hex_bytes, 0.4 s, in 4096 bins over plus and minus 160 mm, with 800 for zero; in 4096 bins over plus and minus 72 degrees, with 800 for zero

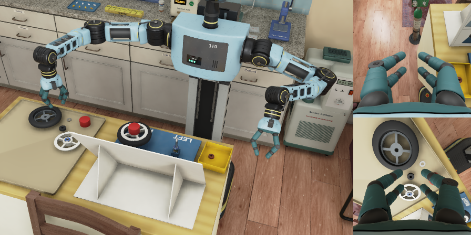R -476 984 1253, 1 100 0, 85 -1 52, 35, tips 19 -26 131, 19 25 131, -19 25 131, -19 -26 131. L 357 970 962, -21 76 -61, -95 0 32, 24, tips 19 20 130, 19 -21 131, -19 -20 131, -19 20 131. Base. Camera 1112, 3 64 76, 100 -4 0

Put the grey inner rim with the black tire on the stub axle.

9BD684A8D7F97FB85DB05800800800800800800800800800800800800801805800800800800C8A800800800800800800800800800800800800800800800
